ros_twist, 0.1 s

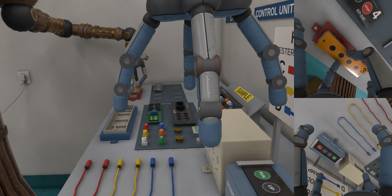R 712 -392 254, 0 0 -100, 0 100 0, 195, tips 0 -110 179, 109 0 179, 0 109 179, -109 0 179. L 471 601 50, 0 0 -100, 100 3 0, 31, tips 0 25 179, 134 0 167, 0 -26 179, -132 0 168. Base. Camera 676 -718 351, -10 96 -28, 99 8 -7

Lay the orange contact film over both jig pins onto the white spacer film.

right_twist: {linear: {x: 0.000, y: 0.000, z: 0.000}, angular: {x: 0.00, y: 0.00, z: 0.00}}
right_gripper: {position: 0.195}
right_thumb: {thumb_x: 0.000, thumb_y: 0.000, thumb_z: 0.000}
right_index: {index_x: 0.000, index_y: 0.000, index_z: 0.000}
right_middle: {middle_x: 0.000, middle_y: 0.000, middle_z: 0.000}
right_ring: {ring_x: 0.000, ring_y: 0.000, ring_z: 0.000}
left_twist: {linear: {x: 0.002, y: -0.001, z: -0.022}, angular: {x: 0.00, y: 0.00, z: 0.00}}
left_gripper: {position: 0.016}
left_thumb: {thumb_x: 0.000, thumb_y: 0.000, thumb_z: 0.000}
left_index: {index_x: 0.000, index_y: 0.000, index_z: 0.000}
left_middle: {middle_x: 0.000, middle_y: 0.000, middle_z: 0.000}
left_ring: {ring_x: 0.000, ring_y: 0.000, ring_z: 0.000}
cmd_vel: {linear: {x: 0.000, y: 0.000}, angular: {z: 0.00}}
